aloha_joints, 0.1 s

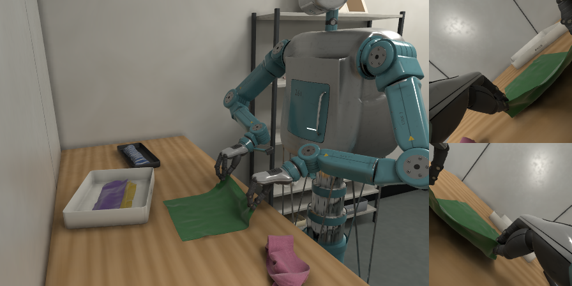R joints 38 43 -94 121 -33 -75 98, 385 -120 69, 41 7 -91, 90 9 42, 0, tips 14 42 125, 22 48 125, 4 48 125. L joints 12 37 -62 119 -35 -61 76, 393 112 69, 41 -8 -91, -90 10 -41, 0, tips 16 -41 125, 23 -51 126, 4 -46 124. Torso joints 368. Base. Camera 839 903 532, -37 -89 -29, -92 39 -2
[0.208, 0.645, -1.082, 2.083, -0.607, -1.064, 1.327, 0.00, 0.016, -0.041, 0.125, 0.023, -0.051, 0.126, 0.004, -0.046, 0.124, 0.665, 0.745, -1.644, 2.104, -0.568, -1.306, 1.705, 0.00, 0.014, 0.042, 0.125, 0.022, 0.048, 0.125, 0.004, 0.048, 0.125, 0.368, 0.000, 0.000, 0.000]

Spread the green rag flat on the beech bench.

[0.158, 0.643, -1.092, 2.061, -0.684, -1.043, 1.373, 0.00, 0.018, -0.071, 0.111, 0.019, -0.031, 0.116, 0.005, -0.039, 0.120, 0.628, 0.737, -1.666, 2.077, -0.623, -1.308, 1.739, 0.00, 0.018, 0.069, 0.113, 0.019, 0.030, 0.117, 0.005, 0.041, 0.120, 0.367, 0.000, 0.000, 0.000]
